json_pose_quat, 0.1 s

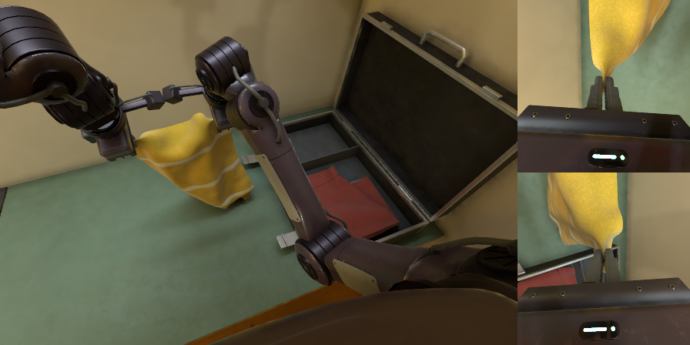R 589 -99 371, 48 0 -87, 87 1 48, 4. L 583 102 371, 49 0 -87, -87 -1 -49, 4. Base. Head -20 52. Camera 128 -26 761, 57 -21 -79, -34 -94 0
{"right": {"position": [0.589, -0.099, 0.371], "rotation": [0.176, 0.682, 0.688, 0.178], "gripper": 0.004}, "left": {"position": [0.583, 0.102, 0.371], "rotation": [0.180, -0.686, 0.681, -0.181], "gripper": 0.004}, "base": [0.000, 0.000, 0.000], "head": [-0.350, 0.908]}

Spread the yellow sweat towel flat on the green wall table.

{"right": {"position": [0.602, -0.091, 0.402], "rotation": [0.195, 0.676, 0.683, 0.195], "gripper": 0.000}, "left": {"position": [0.597, 0.109, 0.403], "rotation": [0.196, -0.682, 0.677, -0.196], "gripper": 0.000}}
